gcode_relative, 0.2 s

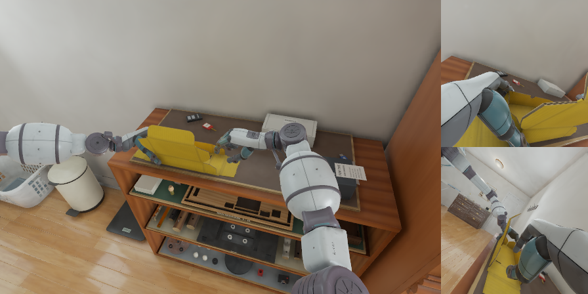R 797 -185 89, 0 61 -79, -1 79 61, 20, tips 21 30 153, 22 86 155, 9 55 93. L 814 74 42, 4 -88 -47, -100 -1 -7, 111, tips 21 14 152, 30 -120 156, 7 -115 156. Base. Camera 193 -401 715, 69 26 -68, 31 -95 -5

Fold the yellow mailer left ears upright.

T1 G91 G1 X-31.3 Y-13.4 Z-16.0 A4.1 B0.1 C0.5 S14.0
T1 M100 (index) 0.3 -3.3 0.1
T2 G91 G1 X0.0 Y0.0 Z0.0 A0.0 B0.0 C0.0 S96.5
